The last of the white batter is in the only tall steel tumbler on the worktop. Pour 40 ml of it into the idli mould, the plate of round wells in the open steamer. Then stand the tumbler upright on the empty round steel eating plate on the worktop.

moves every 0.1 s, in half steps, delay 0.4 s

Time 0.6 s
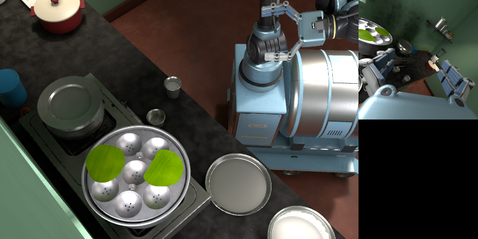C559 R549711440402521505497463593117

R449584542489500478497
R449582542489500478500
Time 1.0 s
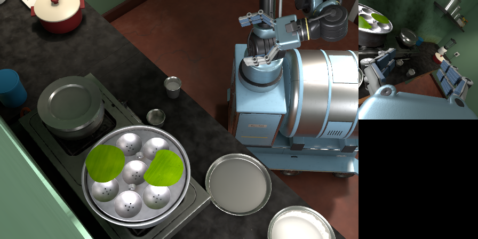C559 R537729449407535505493469595114

R449584544491500480497
R449582542489500478500
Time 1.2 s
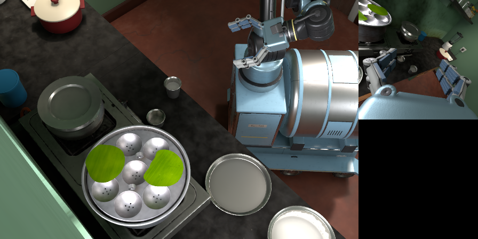C559 R532738453409542503491474596111

R449582542489500478500
R449582540489500480500
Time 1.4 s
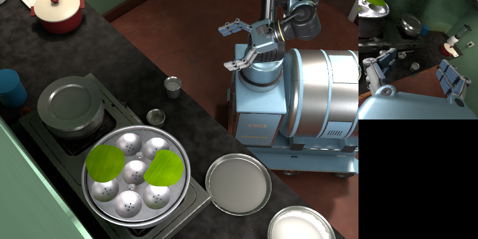C559 R526746458413549502490478597111

R449584538489500480500
R449584534491500480500
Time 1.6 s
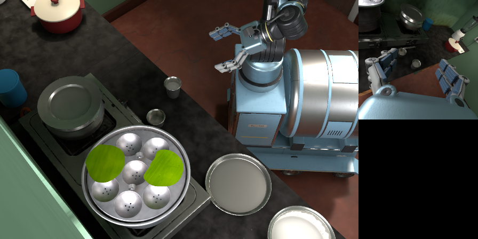C559 R520755462417555500488482598108

R449586530491500480497
R451586522491500480500
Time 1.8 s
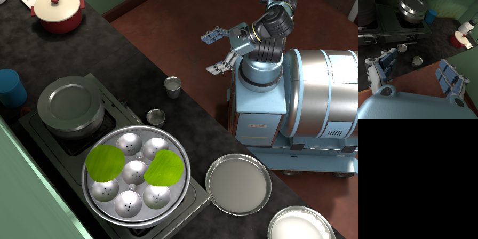C559 R514764466421561498487486598108

R453584518491500482500
R458576509492500486500
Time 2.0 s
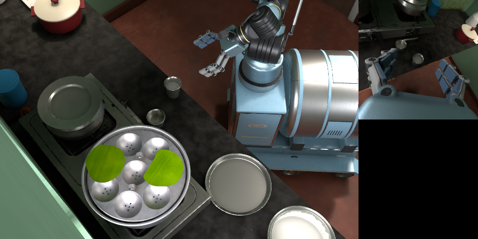C559 R508774470426567496487490599108

R466566505494500490500
R474552501498500494500
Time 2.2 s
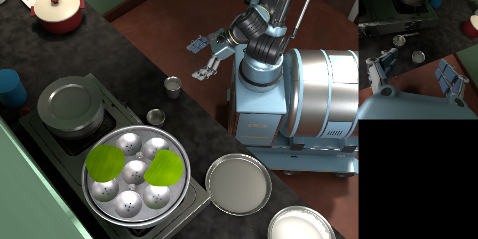C559 R503783472431572494486495599105

R480540499
R490524498
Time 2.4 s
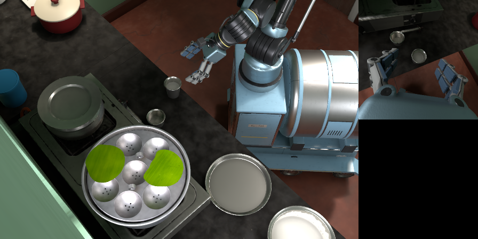C559 R498792474435575492486499599105

R498508498
hold
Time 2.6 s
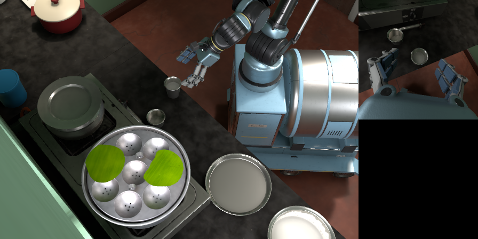C559 R495798474436577491486500599105

hold
hold
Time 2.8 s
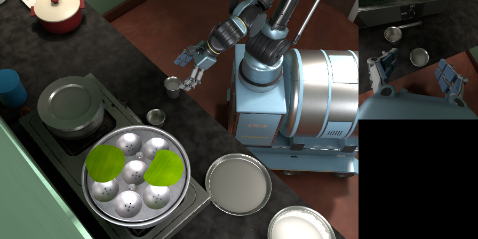C559 R493801474437577491486500599105

hold
R504498498
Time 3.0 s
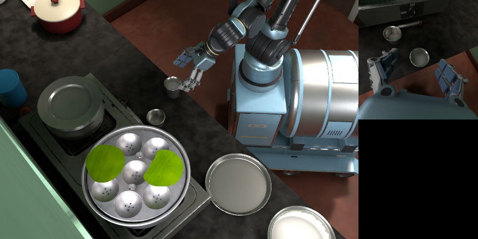C559 R493801474437577491486500599105

R506496498
hold
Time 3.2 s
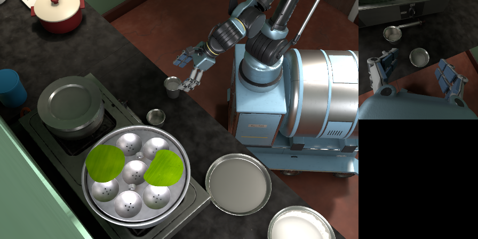C559 R493801474437577491486500599105

hold
hold
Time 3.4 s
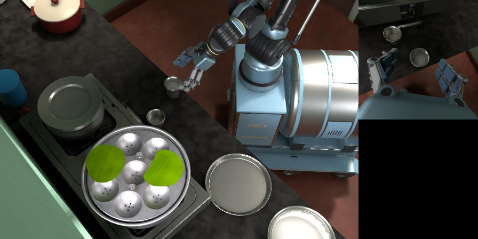C559 R493801474437577491486500599105

R504516502500502500500
R502534506
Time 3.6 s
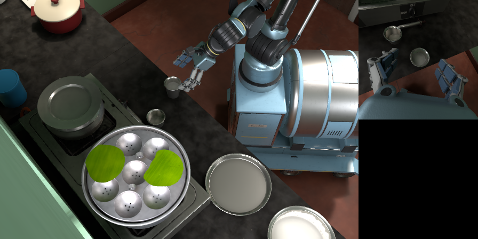C559 R494801474437577491486500599105

R492550504500500498500
R480558503500500498500
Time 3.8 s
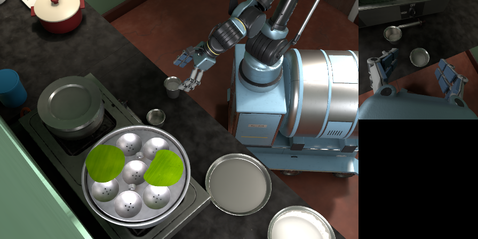C559 R494801474437577491486500599105

R472554499
R470546497
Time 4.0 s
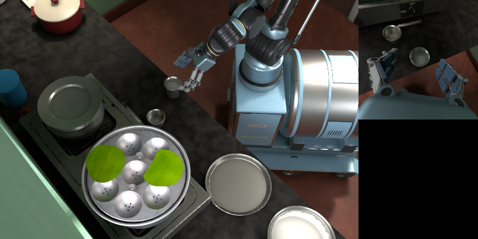C559 R493804474436577491487500599105

R472536495
R478530495
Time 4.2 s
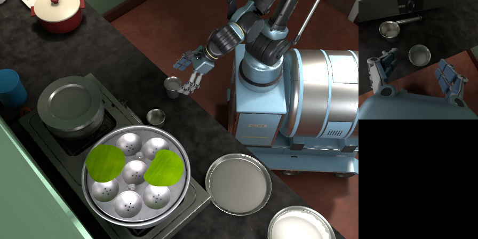C559 R491810475437577491486500599105

R484520497
R490512498
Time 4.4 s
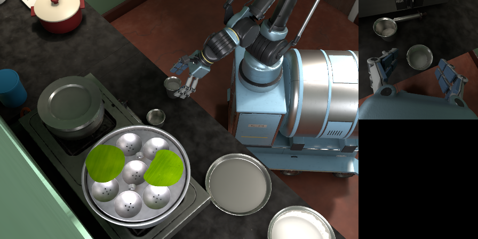C559 R488816474437577491486500599105

R496506498
hold
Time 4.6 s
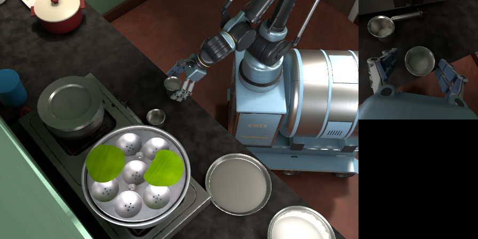C559 R485819474437577491486500599105

hold
R504496500500500500460
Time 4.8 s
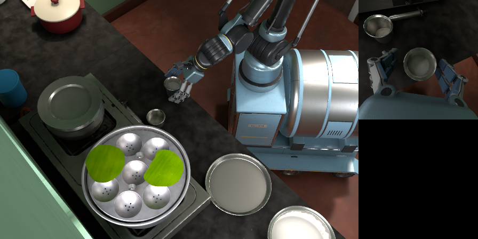C559 R483821474437577491487500599105

R504496500500500500460
R502496500500500500460
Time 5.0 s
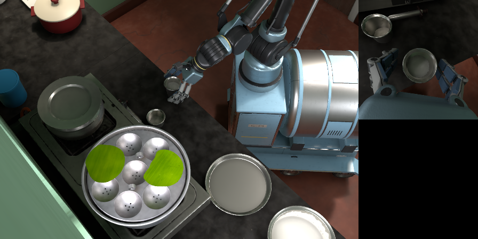C559 R483821474437577491487500599105

R502498498500500500460
R502498498500500500460
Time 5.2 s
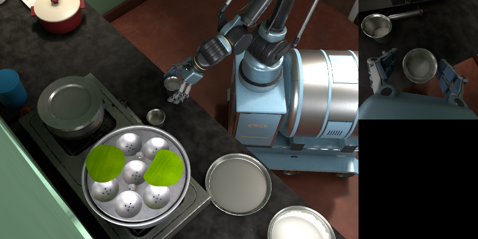C559 R483821474437577491487500599103

R504498498500500500460
R502496500500500500460
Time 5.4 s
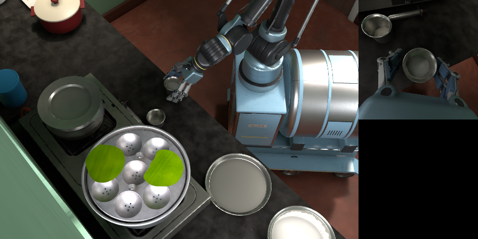C559 R483821474437577491487500599064

hold
hold
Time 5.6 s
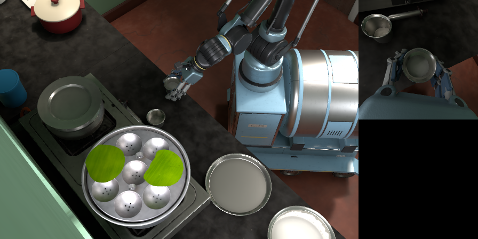C559 R483821474437577491487500599065

R504498498
hold
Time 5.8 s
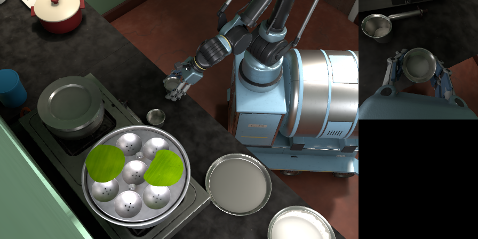C559 R483821474437577491487500599061

hold
hold
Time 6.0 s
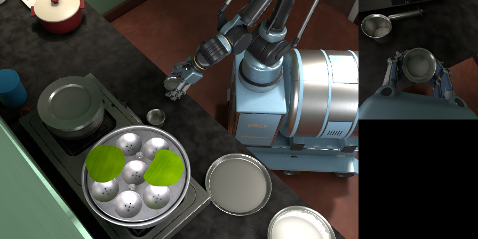C559 R483821474437578491487500599058

hold
R502494500
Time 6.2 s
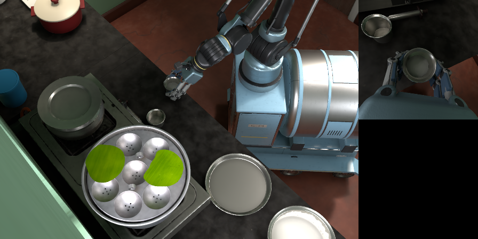C559 R483821474437577491487500599058

R502484500
R504472500
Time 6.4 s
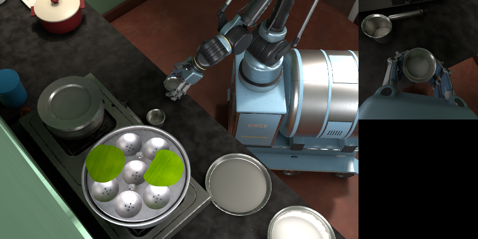C559 R483821474437577491487500599058

R504458498
R504448498
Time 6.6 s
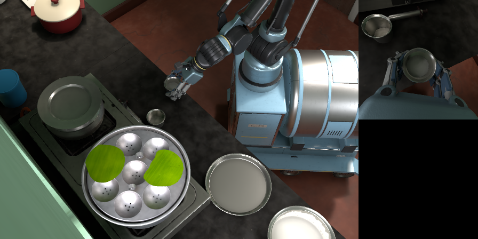C559 R483821474437577491487500599058

R502450498
R502460500
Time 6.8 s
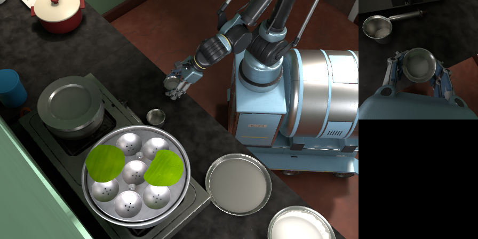C559 R483819474438578491487500599058

R502476500
hold
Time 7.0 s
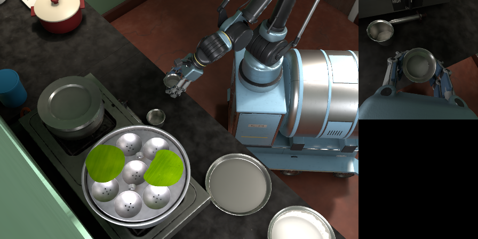C559 R483814474438578491487500599058

hold
hold
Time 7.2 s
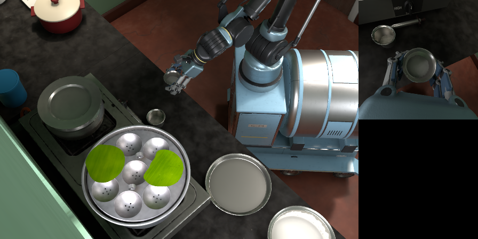C559 R483810474438578491487500599058

R502480496
R502460492
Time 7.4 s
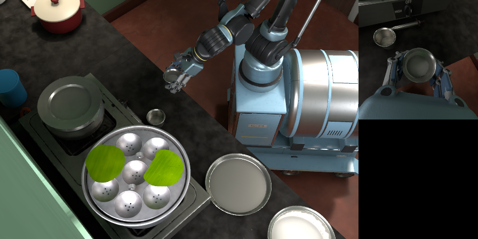C559 R483809474437578491487500599058

R502438490500502500500
R500422488500504502500
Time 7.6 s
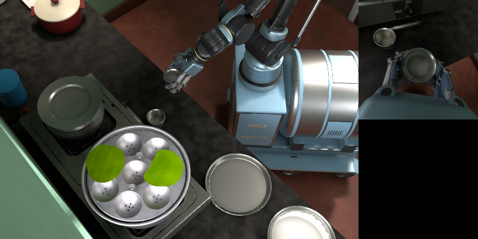C559 R483809474437577491487500599058

R499406484500508502500
R497396480500512502500
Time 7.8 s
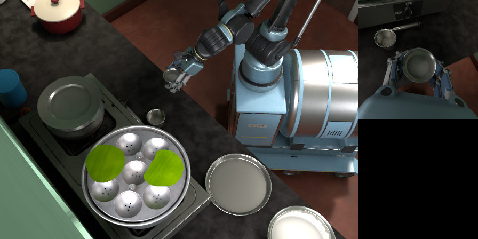C559 R483805473438578491487500599058

R497390476500514500500
R497390474500516500500
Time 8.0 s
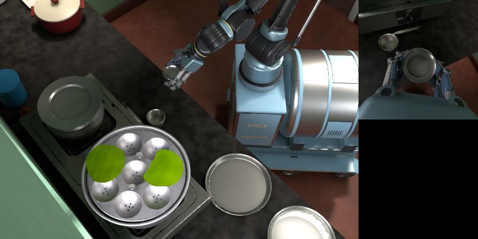C559 R483798472437578492488500599058

R497392468500518502500
R495394462500520502500
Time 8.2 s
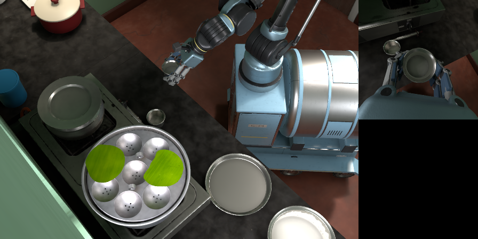C559 R483787470437577495492500600058

R490398452502520500500
R488404444502522500500
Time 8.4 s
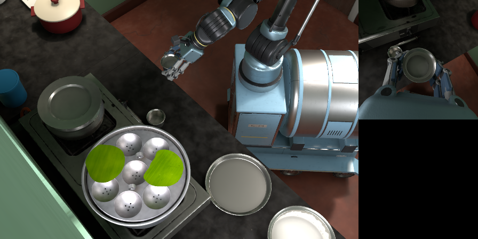C559 R482776468437578498497500600058

R486412434500524502500
R484420426500524502500
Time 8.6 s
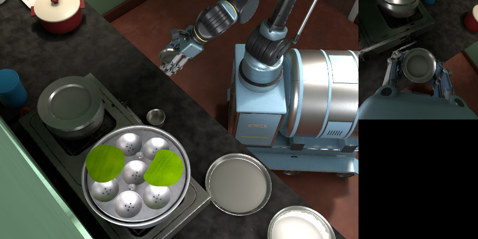C559 R481765464437577503505500600058

R481432415500522500500
R479448405500522500500
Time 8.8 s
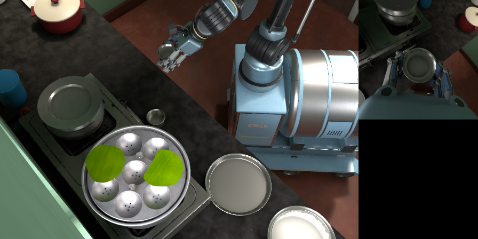C559 R480755459438578508512499599058

R477468399500522500500
R475484395500520500500
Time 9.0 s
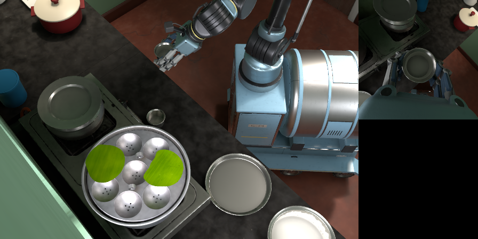C559 R478746452438577513521500598058

R475494393498518496500
R478500391496518492500
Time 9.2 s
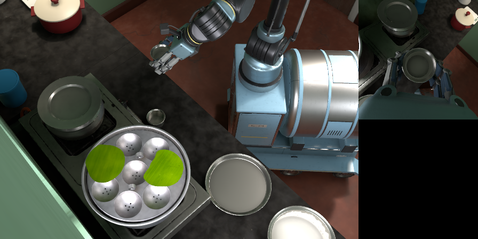C559 R476740442440578518529500596058

R480502391491516482500
R480502391487514476500
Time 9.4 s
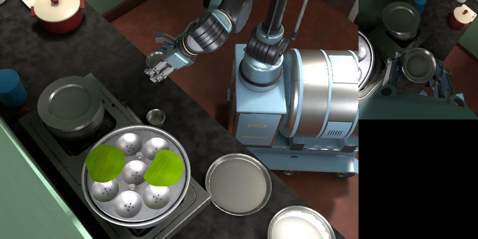C559 R473739432441578523536499593058

R481504395483512471500
R483508399481508469500
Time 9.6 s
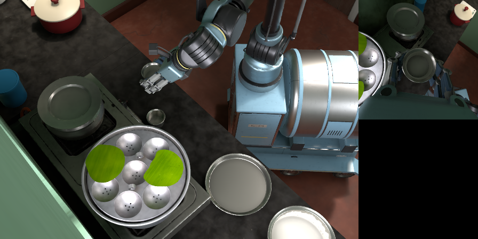C559 R470739420445579526542499591058

R485514410479504467500
R489516420479502469500
